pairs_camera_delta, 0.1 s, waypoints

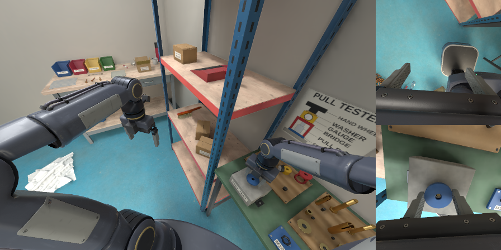R 301 246 596, 0 75 66, 65 50 -57, 54. L -180 61 532, 0 75 66, 95 22 -24, 110. Base. Camera 666, 0 -75 -66

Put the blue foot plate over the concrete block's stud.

R: position x=-1 y=+12 z=+11 rotation rx=+0.2 ry=+0.1 rz=-0.1 grip=-8 | L: position x=+0 y=+0 z=+0 rotation rx=+0.1 ry=+0.0 rz=+0.0
